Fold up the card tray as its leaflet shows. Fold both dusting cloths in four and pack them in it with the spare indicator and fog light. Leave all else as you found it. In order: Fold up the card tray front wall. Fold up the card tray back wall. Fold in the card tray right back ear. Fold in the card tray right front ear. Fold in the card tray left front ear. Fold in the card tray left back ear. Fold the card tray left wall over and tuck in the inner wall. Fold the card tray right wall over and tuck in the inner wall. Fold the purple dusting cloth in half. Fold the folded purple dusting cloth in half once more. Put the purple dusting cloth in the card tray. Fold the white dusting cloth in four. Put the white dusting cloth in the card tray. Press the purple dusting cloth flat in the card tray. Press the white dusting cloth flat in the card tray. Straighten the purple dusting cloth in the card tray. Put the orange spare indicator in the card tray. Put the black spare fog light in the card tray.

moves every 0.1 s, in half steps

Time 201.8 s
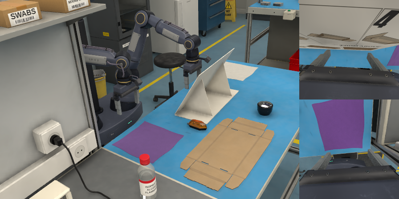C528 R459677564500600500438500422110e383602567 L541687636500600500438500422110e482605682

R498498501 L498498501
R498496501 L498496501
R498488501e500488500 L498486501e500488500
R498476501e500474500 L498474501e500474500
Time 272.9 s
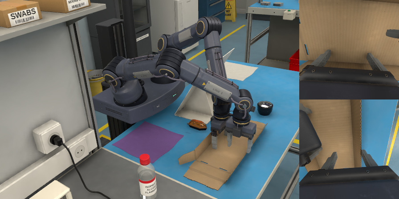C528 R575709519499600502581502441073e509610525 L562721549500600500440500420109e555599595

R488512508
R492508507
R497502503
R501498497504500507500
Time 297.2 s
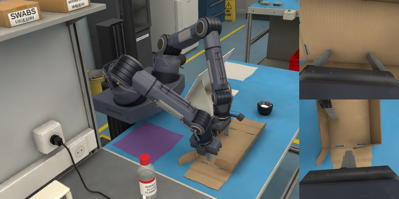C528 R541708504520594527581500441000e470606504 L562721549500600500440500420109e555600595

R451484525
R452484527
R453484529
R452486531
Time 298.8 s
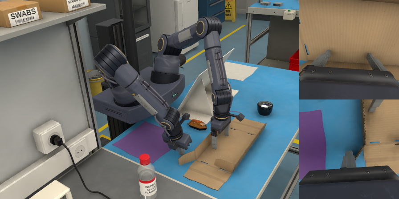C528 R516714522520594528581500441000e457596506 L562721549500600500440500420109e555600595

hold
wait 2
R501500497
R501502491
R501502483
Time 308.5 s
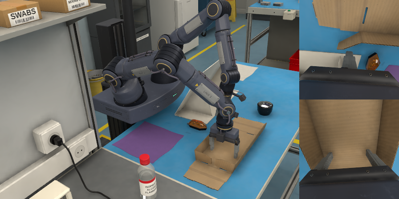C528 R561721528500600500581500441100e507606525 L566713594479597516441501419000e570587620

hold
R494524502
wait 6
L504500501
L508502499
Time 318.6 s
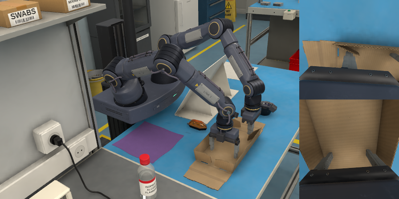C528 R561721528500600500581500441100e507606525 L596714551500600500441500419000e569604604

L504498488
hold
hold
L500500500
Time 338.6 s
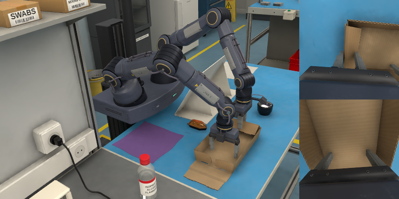C528 R561721528500600500581500441100e507606525 L589712565499600498441498420031e569594612

L506536513
L506536513506500498490
hold
hold
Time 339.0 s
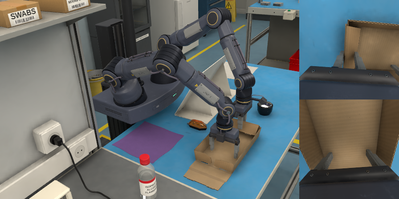C528 R561721528500600500581500441100e507606525 L590713566499600498441498420029e569594611

hold
hold
L504528511504500499490
hold
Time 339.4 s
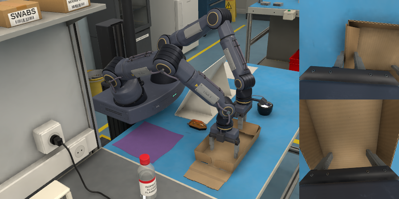C528 R561721528500600500581500441100e507606525 L590714566499600498441498420027e569594611

hold
L503526509
L503524509504500499490
hold
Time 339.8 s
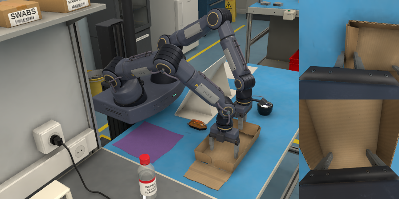C528 R561721528500600500581500441100e507606525 L590714566499600498441498420025e569595611

hold
hold
hold
L503520508504500499504
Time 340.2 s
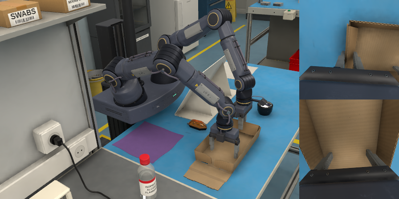C528 R561721528500600500581500441100e507606525 L590715566499600498441498419022e569595611

L502518506
L500518506504500499504
hold
hold
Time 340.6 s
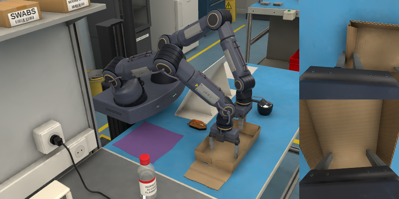C528 R561721528500600500581500441100e507606525 L590715567500600499441499419020e569595610

L499514504
hold
hold
hold
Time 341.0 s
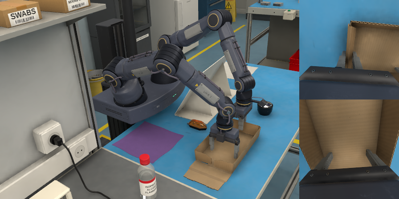C528 R561721528500600500581500441100e507606525 L590716567500600500441500419017e569596610

L499508503
L499504503500500500490
hold
hold
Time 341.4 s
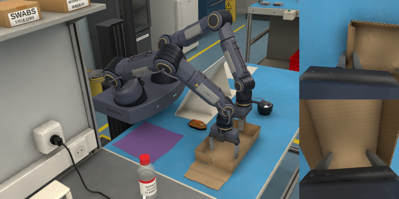C528 R561721528500600500581500441100e507606525 L590717567500600500441500419017e569596610

hold
L498502501
L495502498500500500506
hold
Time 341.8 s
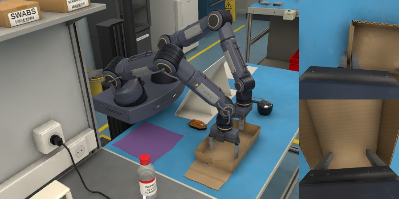C528 R561721528500600500581500441100e507606525 L591717567500600500441500419011e569596610

hold
hold
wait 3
L501500502500500500497
L501500502500500500509
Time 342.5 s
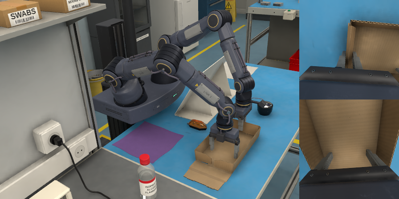C528 R561721528500600500581500441100e507606525 L590717567500600500441500419018e569596610

hold
hold
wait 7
L501502502500500500504
L501502504500500500490
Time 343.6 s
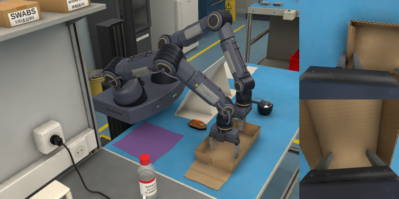C528 R561721528500600500581500441100e507606525 L590717567500600499441500419018e569596610

hold
L502502506
L504502505502500499485
L501502504
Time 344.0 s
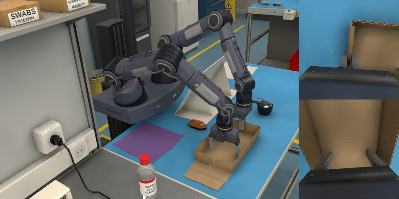C528 R561721528500600500581500441100e507606525 L591717568500600500441500419009e569596610

hold
L501502502
hold
hold
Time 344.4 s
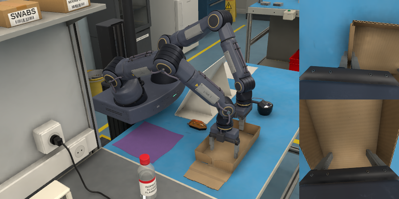C528 R561721528500600500581500441100e507606525 L591717568500600500441500419008e569596610

hold
hold
hold
hold
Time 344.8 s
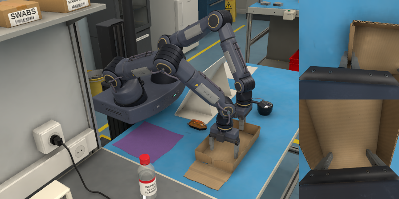C528 R561721528500600500581500441100e507606525 L591717568500600500441500419008e569596610

hold
L501504502
L499510503
L499514503
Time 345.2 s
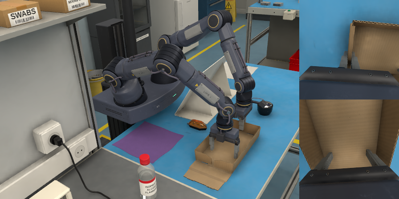C528 R561721528500600500581500441100e507606525 L591717568500600500441500419008e569596610

L499516503
L499518503
hold
hold
hold
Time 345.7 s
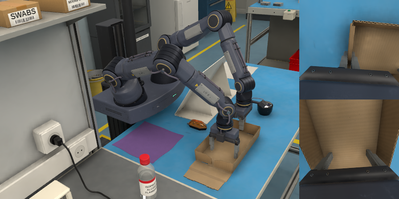C528 R561721528500600500581500441100e507606525 L591717568500600500441500419008e569597610

hold
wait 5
L499520503
L497526503
L497532503
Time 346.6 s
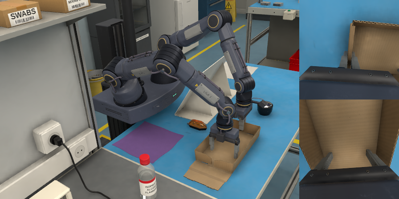C528 R561721528500600500581500441100e507606525 L591718568501600500441500419009e569597610

L497534503501500502500
L496532506
L496530506
L496532506
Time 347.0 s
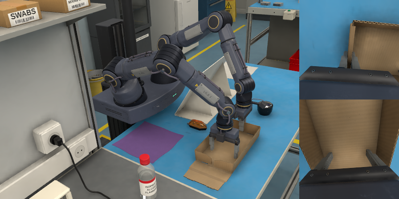C528 R561721528500600500581500441100e507606525 L591719568501600500441500419009e570597609

L496534506
L494532506
L494532506
hold
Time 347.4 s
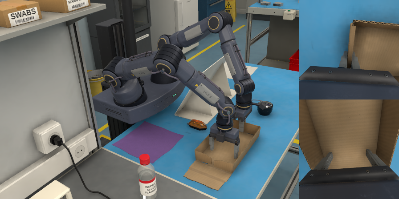C528 R561721528500600500581500441100e507606525 L591720568501600500441500419009e570598609

hold
hold
L496520506
L497514503
L497506503
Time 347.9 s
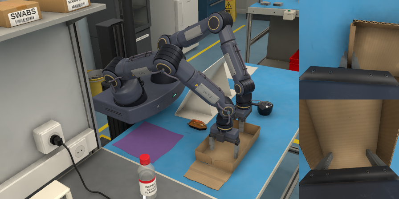C528 R561721528500600500581500441100e507606525 L591720568501600500441500419008e570598609

L497500503501500502512
L497498503
L496496501
hold
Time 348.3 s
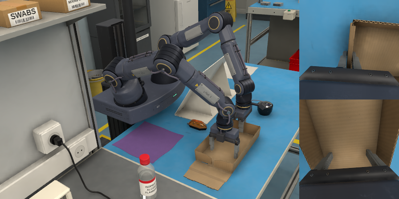C528 R561721528500600500581500441100e507606525 L591720568501600500441500419020e569598609

L496498499
hold
L498500501
hold
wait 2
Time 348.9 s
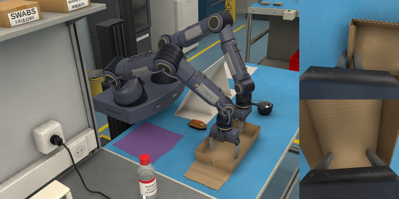C528 R561721528500600500581500441100e507606525 L590720568500600500441500419021e570598609

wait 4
L499500503501500504500
L495498504504500505500
L492498507508500510500
L488496508511500515500
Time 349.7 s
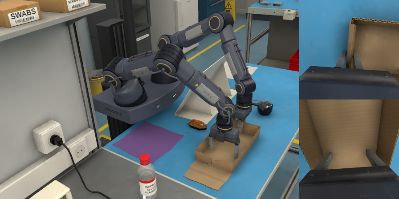C528 R561721528500600500581500441100e507606525 L589720568496600503441500419021e571599609

L487496511515500520500
L486496513516500522500
L483496512517500524500
L484496514517500524500
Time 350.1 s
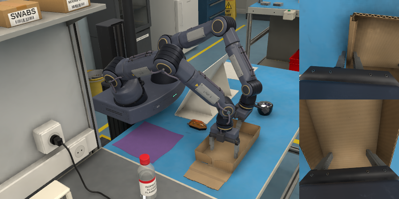C528 R561721528500600500581500441100e507606525 L587719570483598512441500419021e574604610

L484494514518500523500
L485494511518500521500
L485494511516500522500
L484494514517500524500
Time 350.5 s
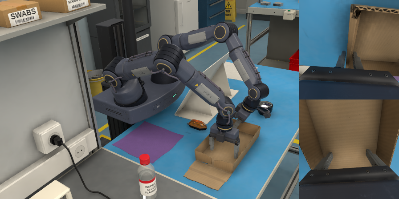C528 R561721528500600500581500441100e507606525 L583717572465590525441500419021e576611608

L484492514518500523500
L485492511518502521500
L487494511515500520500
L489494510513500519500
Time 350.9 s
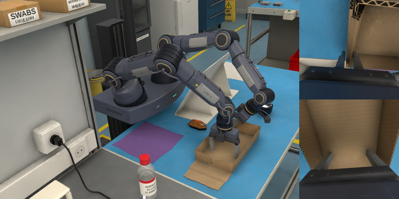C528 R561721528500600500581500441100e507606525 L580716575451580535441500419021e577619606

L492496509511500513500
L494498506507500508497
L498500505
L502502506
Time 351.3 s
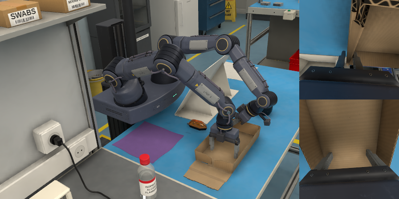C528 R561721528500600500581500441100e507606525 L579715576445574539441500419021e578624605

hold
hold
L501502502499500498497
hold
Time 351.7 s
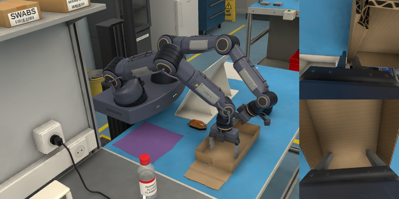C528 R561721528500600500581500441100e507606525 L579715576445574539441499419016e578624605

L501500502500500500497
hold
L501500504501500497497
hold
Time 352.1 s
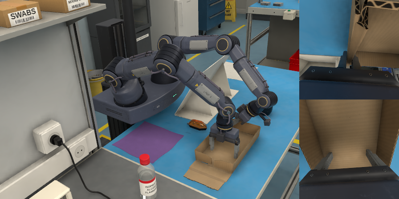C528 R561721528500600500581500441100e507606525 L579715576445574539441499419012e578624605

L501500504501502497497
L501500504500502500500
L501500504500500500500
hold
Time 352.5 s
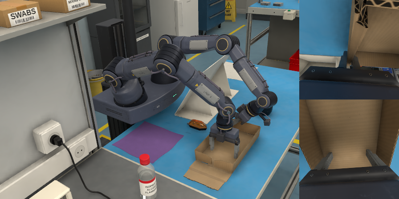C528 R561721528500600500581500441100e507606525 L579715576445574539441499419010e578624605

hold
hold
hold
L501502502
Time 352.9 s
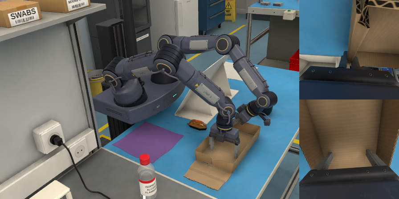C528 R561721528500600500581500441100e507606525 L579715576445574539441499419010e578624605

L501506502
L499512503
L499516504
L499516504
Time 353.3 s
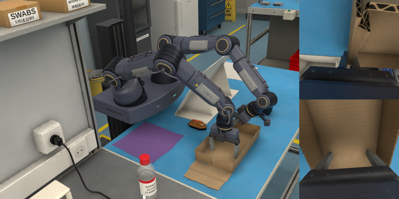C528 R561721528500600500581500441100e507606525 L579716576445574539441499419010e578625605

L499518504
L498518505502500499497
hold
L495516504
